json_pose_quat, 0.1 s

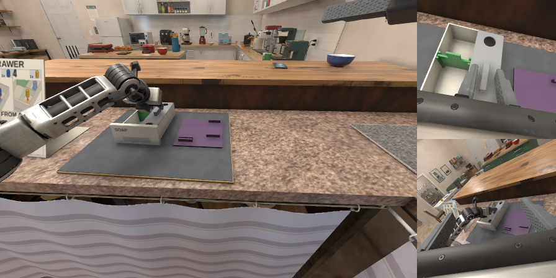R 428 -59 383, 64 76 -12, 68 -64 -36, 110. L 638 337 101, 76 10 -64, 13 -99 -1, 29. Camera 126 20 344, 80 18 -57, 22 -98 0
{"right": {"position": [0.428, -0.059, 0.383], "rotation": [0.384, -0.726, -0.185, -0.540], "gripper": 0.110}, "left": {"position": [0.638, 0.337, 0.101], "rotation": [0.029, -0.905, -0.056, -0.421], "gripper": 0.029}}

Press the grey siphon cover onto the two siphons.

{"left": {"position": [0.622, 0.335, 0.130], "gripper": 0.044}}
